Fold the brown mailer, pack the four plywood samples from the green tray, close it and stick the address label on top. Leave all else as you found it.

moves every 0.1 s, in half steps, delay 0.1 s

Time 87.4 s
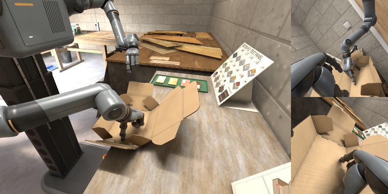C532 R486610363500600500558500581071t517488621i529607623m506544575r487540567e393552307 L482568423505587451490549586030t517485623i526422625m506456575r487460567e437488524

L503500499e484524508
Le482530508
Le484532506
Ri500503498 Le481532505
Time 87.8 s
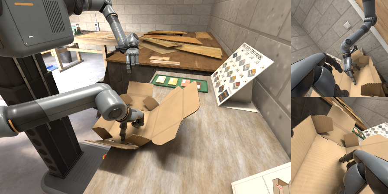C532 R486610363500600500558500581071t517488621i529607623m506544575r487540567e393552307 L482568423505587451490550586030t517485623i526422625m506456575r487460567e433493525

L504500500e481528505
Ri500503498 Le481532503
Ri500503498 L501502498500498500500t500502500i500498500e477534503
L498504488506488507500t500508500i501492500e491514501
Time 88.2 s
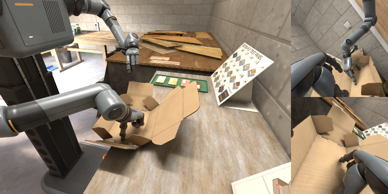C532 R486610363500600500558500581071t517488621i529607623m506544575r487540567e393552307 L482568423505587451490549586030t517485623i526422625m506456575r487460567e429500526

L497504477512476512500t500513500i501487500
L495504470516472513500t500517500i502483500
L493506469517472516500t500515500i501486500
L494504472515472515500t500516498i501488499
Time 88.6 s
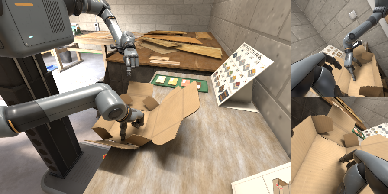C532 R486610363500600500558500581071t517488621i529607623m506544575r487540567e393552307 L481570419505592460471539587052t517500623i528407625m506456575r487460567e430499526

L496504474514474512500i501491498
L496504474514476512500
L497502475514474512500
L497504477514476512500t500501500
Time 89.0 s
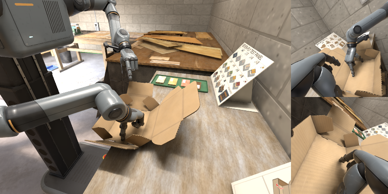C532 R486610363500600500558500581071t517488621i529607623m506544575r487540567e393553307 L480570413503596472450526583070t517512622i529396624m506456575r487460567e440492522

L494506482511482509500i500499500
Re491502501 L497504486510486508500e533494483
L499504487508488508500e546472472
L499502487507490505500e548464468
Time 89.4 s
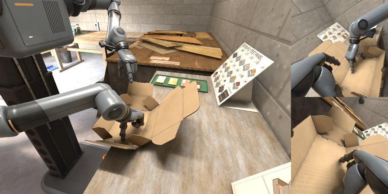C532 R486610363500600500558500581071t517488621i529607623m506544575r487540567e393553307 L478571410499598480437515576071t517513622i529394623m506456575r487460567e448491519

L499502487508488506500e550460462
L498504484510484508500e561454447
L497504481509484510500e562448439
L499504482511482511500e561440432
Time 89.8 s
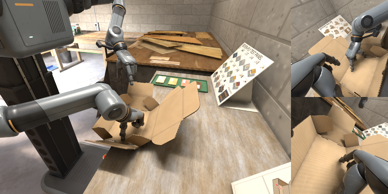C532 R486610363500600500558500581071t517488621i529607623m506544575r487540567e393553307 L477572407496599485429508570071t517513622i529394623m506456575r487460567e460482510

L498506480514478512500e565434406
L496508474518474514500e565430386
L496508472520470515500e552442385
L497506471520470515500e538470409
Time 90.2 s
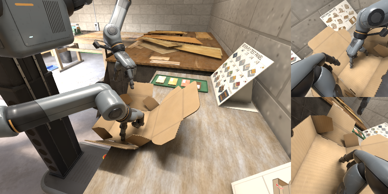C532 R486610363500600500558500581071t517487621i529607623m506544575r487540567e393553307 L476573402488599494417493556071t517513622i529394623m506456575r487460567e474468491

L497506471518472514500e528498433
L496508472518472514500e523504438
L494508474517470516500
L491512475516472513500
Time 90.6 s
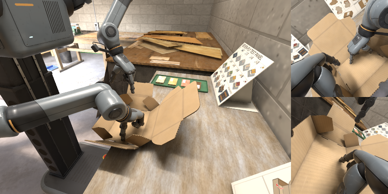C532 R486610363500600500558500581071t517488621i529607623m506544575r487540567e393553307 L475575396477597503409477533071t517513622i529394623m506456575r487460567e480465474

L479540487509484499500
L467570501499494487500e525568456
L461586510495500481500e525602471
L463586511494502482500e515632500
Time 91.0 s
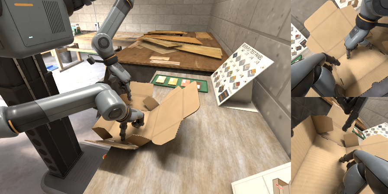C532 R486610362500600500558500581071t517488621i529607623m506544575r487540567e393553307 L469585395479598505405479522071t517513622i529394623m506456575r487460567e485472461

L481586503e503632525
L505580498499500502500e494598526
L533548494503500514500e494536519
L552512489506500526500e500478511
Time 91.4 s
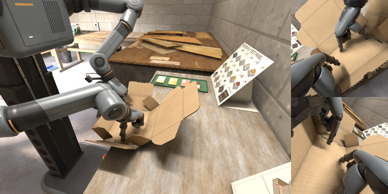C532 R486610363500600500558500581071t517488621i529607623m506544575r487540567e393553307 L467603395482598505404482523071t517513622i529394623m506456575r487460567e486498463

L557498487507500531500e503458497
L554496485507500529500
L539510490505500524500
Rt501504501 L522522494502500516500t501495502
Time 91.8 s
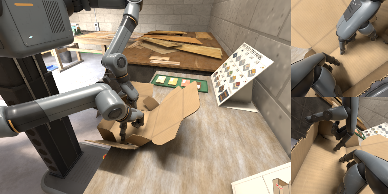C532 R486610363500600500558500581071t517488621i529607623m506544575r487540567e393553307 L477603393462592509410461521075t516517620i529394623m506456575r487460567e487491463

L510520498501500507500t501493502
Lt501491503
Lt502489504i501495499
Lt502491503
